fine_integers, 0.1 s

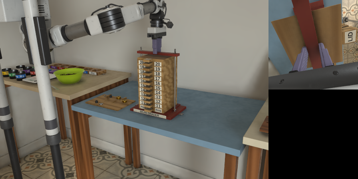R 670 -357 321, -2 1 -100, -100 7 2, 27. Base. Camera -507 -945 535, 81 50 -30, 52 -85 -4
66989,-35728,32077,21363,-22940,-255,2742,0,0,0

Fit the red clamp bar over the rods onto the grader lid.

66874,-35707,32060,21388,-22925,-234,45,-4,-11,1
